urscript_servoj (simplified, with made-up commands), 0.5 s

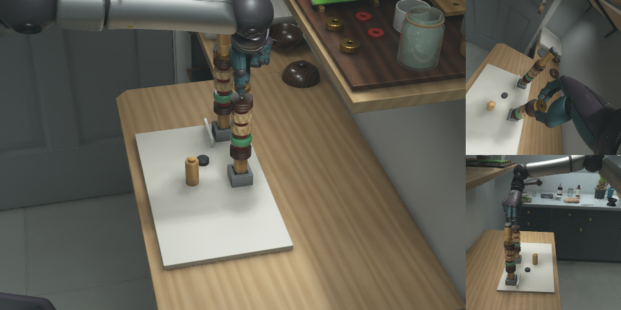R joints 18 62 51 55 -7 72 -84, 646 147 256, 0 0 -100, -11 99 0, 25, tips 15 26 124, 24 64 125, 6 66 125, -10 43 55, -22 41 50. Torso joints 766. Base. Camera 815 -1091 1061, -12 78 -62, 99 15 1
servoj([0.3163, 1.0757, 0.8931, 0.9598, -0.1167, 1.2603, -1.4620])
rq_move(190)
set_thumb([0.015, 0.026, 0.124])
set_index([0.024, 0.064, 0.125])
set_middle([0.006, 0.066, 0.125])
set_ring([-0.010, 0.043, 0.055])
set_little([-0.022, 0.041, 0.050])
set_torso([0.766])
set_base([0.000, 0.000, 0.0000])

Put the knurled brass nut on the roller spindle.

servoj([0.3198, 1.0862, 0.8898, 0.9715, -0.1193, 1.2431, -1.4707])
rq_move(231)
set_thumb([0.016, 0.039, 0.121])
set_index([0.023, 0.058, 0.124])
set_middle([0.006, 0.059, 0.123])
